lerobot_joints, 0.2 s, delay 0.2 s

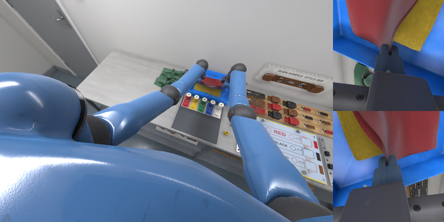R joints -4 54 37 -2 -75 -86, 772 -175 891, 27 -1 -96, 96 -1 27, 3. L joints -17 54 35 -7 -67 -72, 772 27 889, 40 0 -92, -92 1 -40, 3. Torso joints 657. Base. Camera 91 23 1564, 44 17 -88, 36 -93 0
{"right_j1.pos": -3.8, "right_j2.pos": 53.7, "right_j3.pos": 37.5, "right_j4.pos": -1.5, "right_j5.pos": -75.5, "right_j6.pos": -85.5, "right_grip.pos": 3, "left_j1.pos": -17.3, "left_j2.pos": 54.0, "left_j3.pos": 34.8, "left_j4.pos": -7.2, "left_j5.pos": -66.6, "left_j6.pos": -71.8, "left_grip.pos": 3, "t1.pos": 657.4, "forward.pos": 0.0, "left.pos": 0.0, "turn_left.pos": 0.0}

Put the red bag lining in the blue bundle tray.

{"right_j1.pos": -3.7, "right_j2.pos": 52.5, "right_j3.pos": 34.4, "right_j4.pos": -0.6, "right_j5.pos": -77.7, "right_j6.pos": -85.7, "right_grip.pos": 34, "left_j1.pos": -17.7, "left_j2.pos": 52.0, "left_j3.pos": 34.1, "left_j4.pos": -5.6, "left_j5.pos": -69.6, "left_j6.pos": -71.8, "left_grip.pos": 34, "t1.pos": 657.5, "forward.pos": 0.1, "left.pos": 0.0, "turn_left.pos": 0.0}
